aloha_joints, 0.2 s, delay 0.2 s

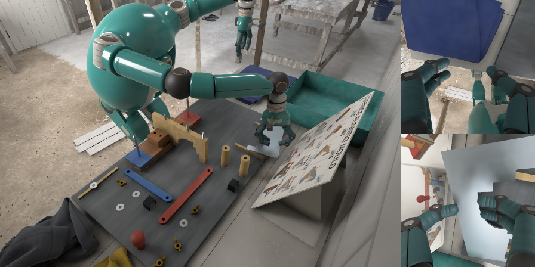R joints 110 36 -73 48 -102 84 33, 707 -145 46, 17 -10 -98, -98 -7 -16, 29, tips 0 -23 128, 12 21 130, -12 26 131. L joints 112 80 -59 119 -70 100 -23, 428 216 204, 0 -1 -100, 0 -100 1, 60, tips 0 39 145, 12 -38 147, -12 -38 147. Torso joints 380. Base. Camera 785 -827 686, -36 65 -67, 88 47 -2
[1.957, 1.404, -1.030, 2.071, -1.228, 1.751, -0.393, 0.47, 0.000, 0.039, 0.145, 0.012, -0.038, 0.147, -0.012, -0.038, 0.147, 1.916, 0.622, -1.273, 0.835, -1.784, 1.460, 0.579, 0.23, 0.000, -0.023, 0.128, 0.012, 0.021, 0.130, -0.012, 0.026, 0.131, 0.380, 0.000, 0.000, 0.000]

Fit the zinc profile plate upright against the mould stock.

[1.957, 1.405, -1.030, 2.072, -1.228, 1.750, -0.393, 0.48, 0.000, 0.039, 0.145, 0.012, -0.038, 0.147, -0.012, -0.038, 0.147, 1.946, 0.651, -1.306, 0.975, -1.891, 1.348, 0.519, 0.18, 0.000, -0.021, 0.128, 0.012, 0.018, 0.130, -0.012, 0.022, 0.130, 0.380, 0.000, 0.000, 0.000]
